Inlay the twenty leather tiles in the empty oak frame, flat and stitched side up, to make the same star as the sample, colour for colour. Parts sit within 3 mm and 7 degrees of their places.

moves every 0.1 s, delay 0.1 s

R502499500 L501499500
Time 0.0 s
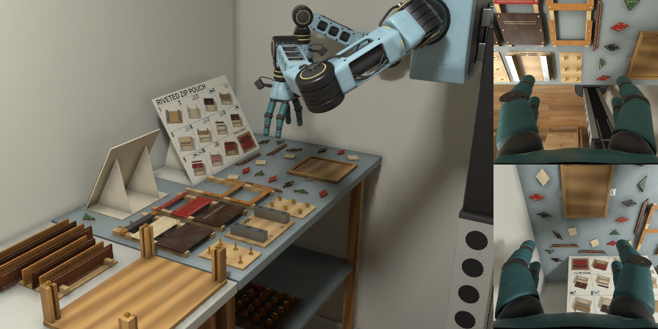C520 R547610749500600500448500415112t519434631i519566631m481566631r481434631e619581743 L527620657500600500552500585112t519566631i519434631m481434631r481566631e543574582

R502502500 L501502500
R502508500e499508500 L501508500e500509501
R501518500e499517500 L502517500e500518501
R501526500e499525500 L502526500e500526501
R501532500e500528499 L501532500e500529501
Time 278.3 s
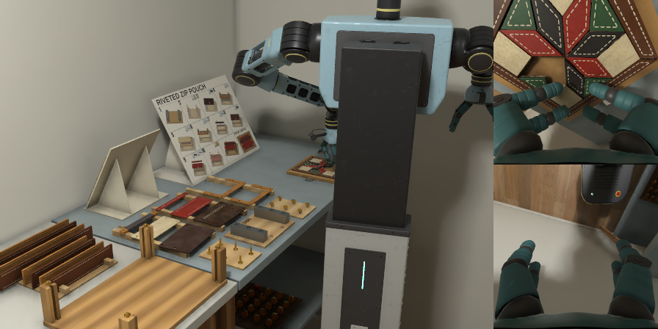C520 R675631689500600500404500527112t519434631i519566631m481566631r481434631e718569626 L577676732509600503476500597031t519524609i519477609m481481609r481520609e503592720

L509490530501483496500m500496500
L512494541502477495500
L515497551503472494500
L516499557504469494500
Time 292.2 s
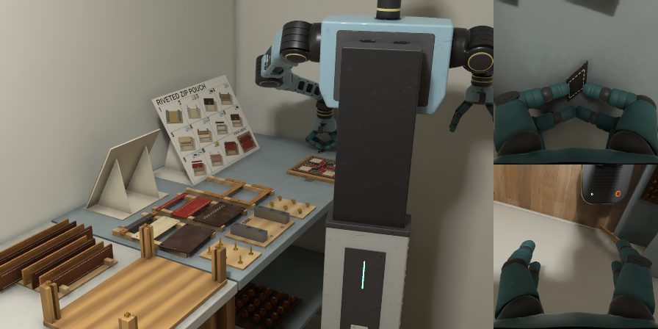C520 R675631689500600500404500527112t519434631i519566631m481566631r481434631e718568626 L573680778502600508405500530014t519515608i519485608m481494608r481506608e519595725

L499485492500507500500i500507496m500505497r500495497
L500481483500513500500
L500480472500522500500
L500482463500530500500
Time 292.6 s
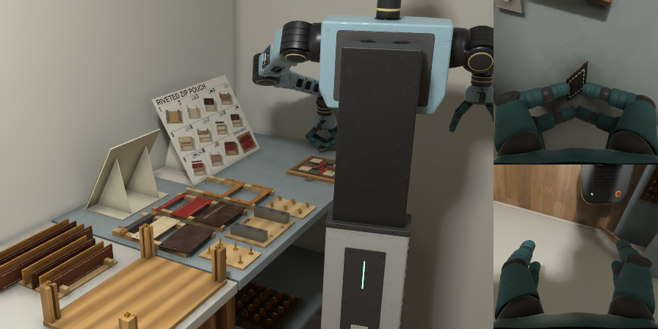C520 R675631689500600500404500527112t519434631i519566631m481566631r481434631e718568626 L573676776503600508407500536014t519515609i519485609m481494608r481506608e516593725

L500488455500537500500e474489494
L501494450500542500500
L501498447499544500500
L501500446499545500500
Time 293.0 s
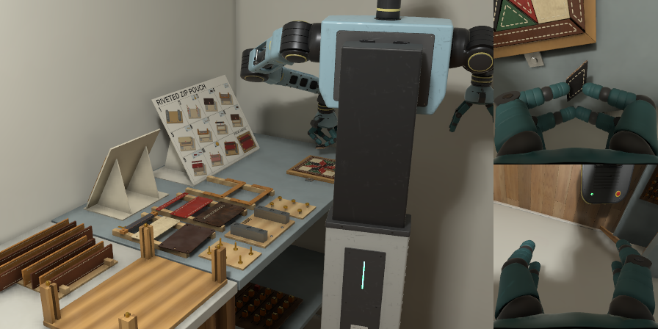C520 R675631689500600500404500527112t519434631i519566631m481566631r481434631e718569626 L573671762506600508428499569014t519515609i519485609m481494608r481506608e507590723

L501500446499545500500
L501500446499545500500
L501500446499544500500
L501501446499544500500
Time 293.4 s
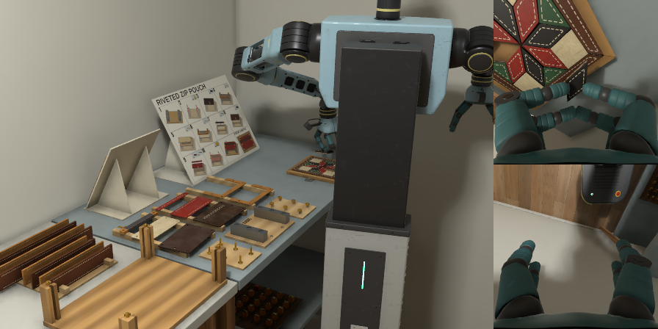C520 R675631689500600500404500527112t519434631i519566631m481566631r481434631e718569626 L574671745509600504472499596014t519515609i519485609m481494608r481506608e501588720

L501501446499544500500e496496499
L502501448499543500500e499498500
L501505455499538500500
L501511463499531501500
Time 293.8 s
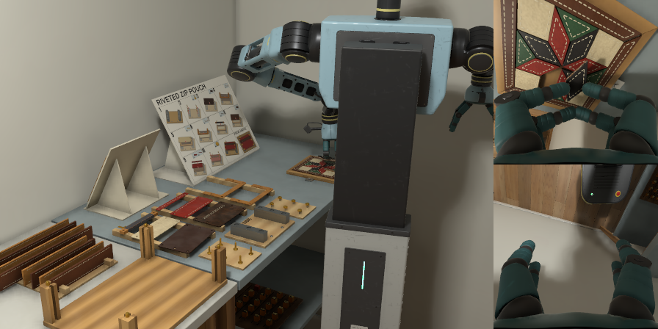C520 R675631689500600500404500527112t519434631i519566631m481566631r481434631e718569626 L574672727509600499522499597014t519515608i519485609m481494608r481506608e499588719

L500512474499522500500
L500509483500513500500
L500504491500507500500
hold
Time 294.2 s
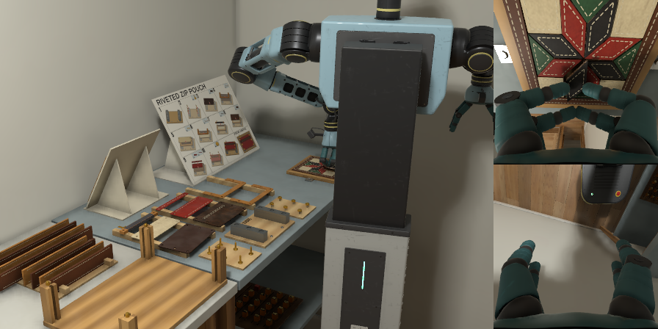C520 R675631689500600500404500527112t519434631i519566631m481566631r481434631e718569626 L575675717508600496550500586014t519515609i519485609m481494608r481506608e500589719

L499500498
L499500499
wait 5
L500500499500499500500
L500501499
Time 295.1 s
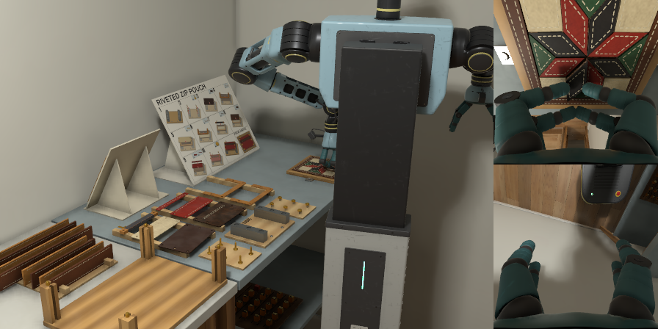C520 R675631689500600500404500527112t519434631i519566631m481566631r481434631e718569626 L575675716508600496552500585014t519515609i519485609m481494608r481506608e500590719

L500503499500499500500
L500505499
L500506499
L499506499
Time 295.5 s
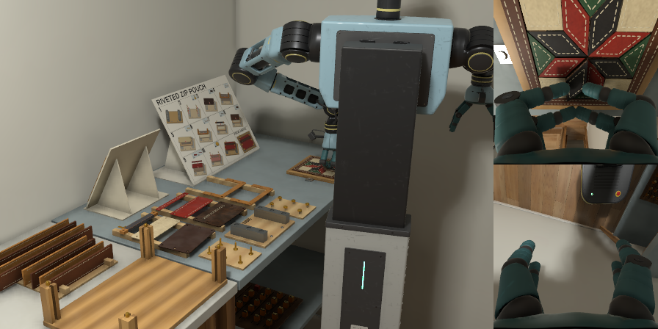C520 R675631689500600500404500527112t519434631i519566631m481566631r481434631e718569626 L575677716508600495552500586014t519515609i519485609m481494608r481506608e501591719

L499504499
hold
hold
hold
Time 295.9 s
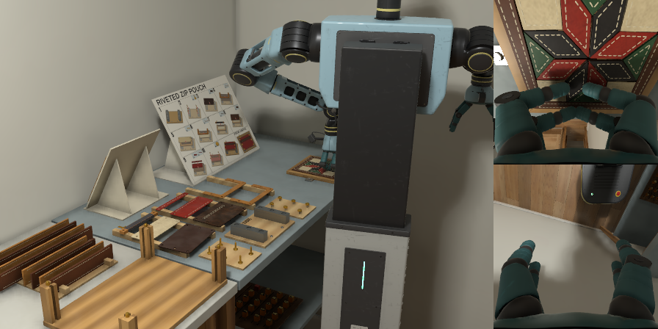C520 R675631689500600500404500527112t519434631i519566631m481566631r481434631e718569626 L575678715508600495552500586014t519515609i519485609m481494608r481506608e501591719

L500499499t500498499i500504498m500502499r500498499
L500498499t500499500i500499500m500499500r500499500
Lt500502500i500498500m500498500r500502500
L499497499t500505500i500495500m500496500r500504500
L499494499t500510501i500490501m500485500r500516500
L499490500t500520511i500479511m500474509r500526509
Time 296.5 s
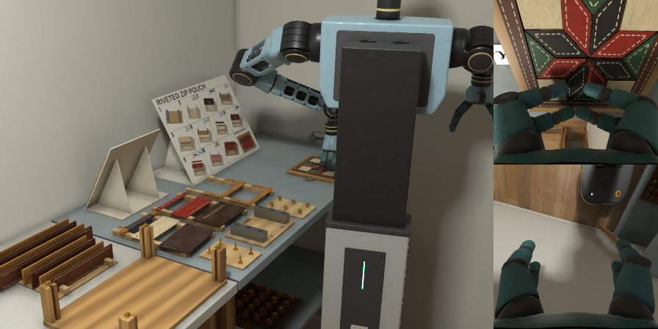C520 R675631689500600500404500527112t519434631i519566631m481566631r481434631e718569626 L575677715508600496552500586019t519518609i519482609m481491608r481508608e501591719

L497484503501500501500t500516511i500481511m500473511r500527511
L494478506501500502500t500513509m500480510r500520510
L490472510502500503500
L487466514502500504500
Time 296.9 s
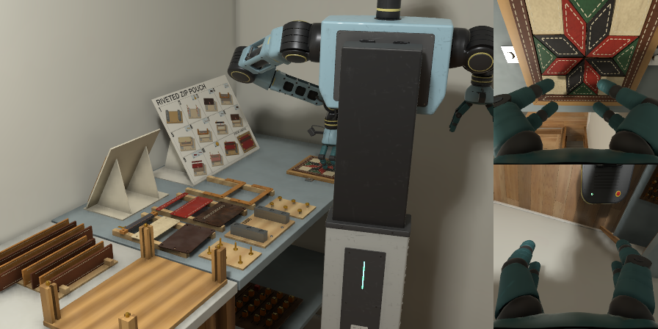C520 R675631689500600500404500527112t519434631i519566631m481566631r481434631e718569626 L574672717506600497551500586056t519536620i519464619m481465619r481535619e500589719

L487456515502500505500t500501500
L488448514502500505500e490473503
L491449509
L494455505501500502500
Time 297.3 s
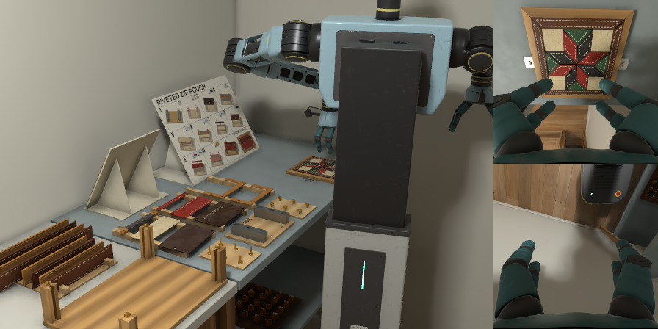C520 R675631689500600500404500527112t519434631i519566631m481566631r481434631e718569626 L569655722501600500551500586059t519538620i519462620m481462620r481538620e495579719

L497471502
L498485501500500501500
hold
hold
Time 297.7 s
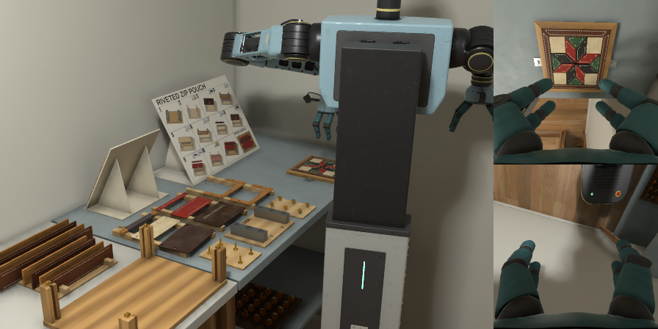C520 R675631689500600500404500527112t519434631i519566631m481566631r481434631e718569626 L568647723500600500551500586059t519538620i519462620m481462620r481538620e494576719

hold
hold
hold
hold
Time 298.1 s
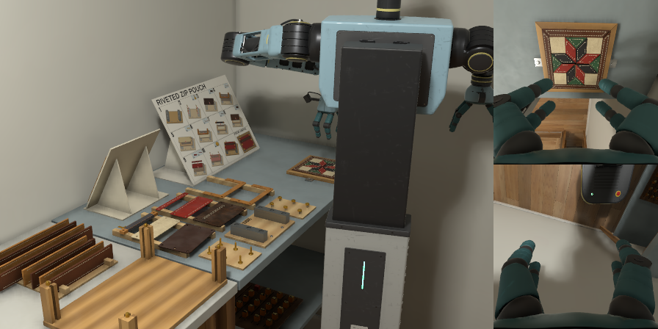C520 R675631689500600500404500527112t519434631i519566631m481566631r481434631e718569626 L569647723500600500551500586059t519538620i519462620m481462620r481538620e494576719

hold
hold
hold
hold
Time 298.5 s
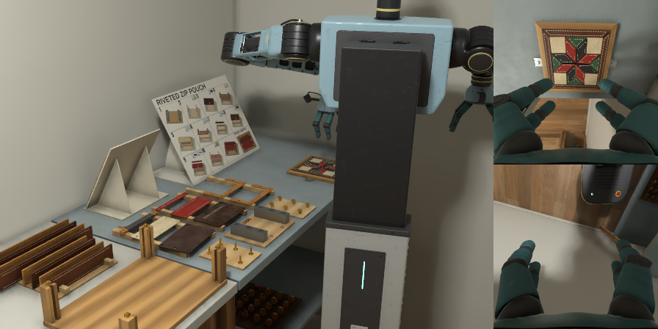C520 R675631689500600500404500527112t519434631i519566631m481566631r481434631e718569626 L569647723500600500551500586059t519538620i519462620m481462620r481538620e494577719

done
